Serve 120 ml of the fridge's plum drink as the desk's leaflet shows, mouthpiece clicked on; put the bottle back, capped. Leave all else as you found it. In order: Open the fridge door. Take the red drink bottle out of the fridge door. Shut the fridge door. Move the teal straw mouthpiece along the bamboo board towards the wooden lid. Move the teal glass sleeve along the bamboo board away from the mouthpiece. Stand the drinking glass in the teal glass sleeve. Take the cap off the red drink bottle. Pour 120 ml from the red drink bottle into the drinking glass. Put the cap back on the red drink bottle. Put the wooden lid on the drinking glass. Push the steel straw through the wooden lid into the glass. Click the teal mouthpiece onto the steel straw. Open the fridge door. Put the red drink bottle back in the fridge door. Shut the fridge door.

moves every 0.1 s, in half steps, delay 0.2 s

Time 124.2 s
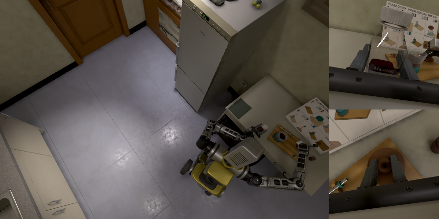C569 R804912316560577524536501407027e739865239 L714888351589497546546500411054e608912364

R498476500
R494454500500496500500
R492436502500494500500
R486424503500490500500
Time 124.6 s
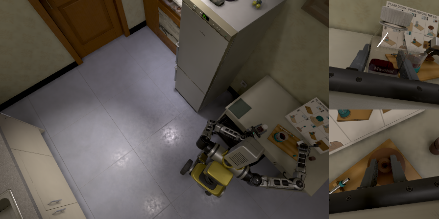C569 R804910316559577524537501407027e738865238 L714888351589497546546500411054e608912364

R476422505500486500500
R462436508500482500500
R449454513500476500500
R435470516500472500500
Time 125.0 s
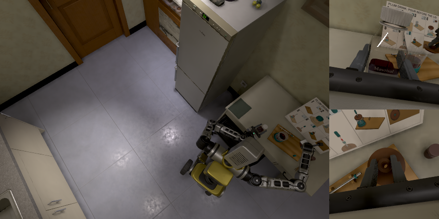C569 R801894316558577528544501410027e738861236 L714888351589497546546500411054e608912364

R427480516500468500500
R423486516500468500500e492492470
R423488516500468500500
R425492516500470500500
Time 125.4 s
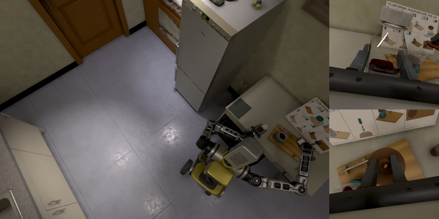C569 R788887319551576539561500421027e737860231 L714888351589497546546500411054e608912364

R431498514500474502500
R447502511500482502500
R464504508500488500500
R482502503500494500500
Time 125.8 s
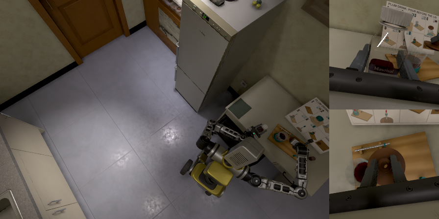C569 R770885323540577550578501437027e736859226 L714888351589497546546500411054e608912364

hold
R500500500
hold
hold
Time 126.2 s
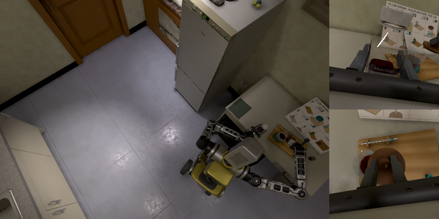C569 R767886323538576552580501440027e736859225 L714888351589497546546500411054e608912364

hold
R494500508
R487502519
R480504533
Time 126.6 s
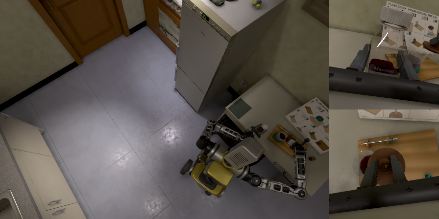C569 R767886324538576552580501440027e736859226 L714888351589497546546500411054e608912364

R472504544
R473510546
R476514539
R483520525
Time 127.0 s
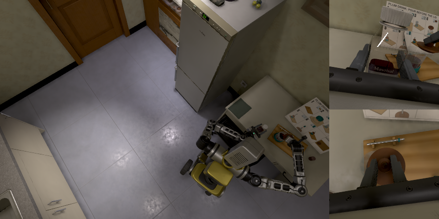C569 R763886330538577552580501440027e737859231 L714888351589497546546500411054e608912364

R491520513
R496516504
R500510500
hold
